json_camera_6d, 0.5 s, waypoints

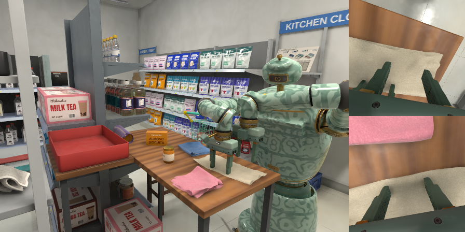R 180 203 822, -2 98 20, -69 -16 71, 62. L 280 157 824, -1 98 19, 64 16 -75, 58. Base. Camera 374, 2 -98 -20
{"right": {"position": [0.180, 0.203, 0.822], "rotation": [-0.725, 0.125, -0.678, -0.689, -0.156, 0.708], "gripper": 0.062}, "left": {"position": [0.280, 0.157, 0.824], "rotation": [0.765, -0.117, 0.633, 0.643, 0.156, -0.749], "gripper": 0.058}, "base": [0.000, 0.000, 0.000]}

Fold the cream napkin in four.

{"right": {"position": [0.179, 0.206, 0.822], "rotation": [-0.724, 0.126, -0.678, -0.689, -0.157, 0.707], "gripper": 0.062}, "left": {"position": [0.257, 0.174, 0.870], "rotation": [0.746, -0.123, 0.654, 0.665, 0.151, -0.731], "gripper": 0.062}, "base": [0.000, 0.000, 0.000]}
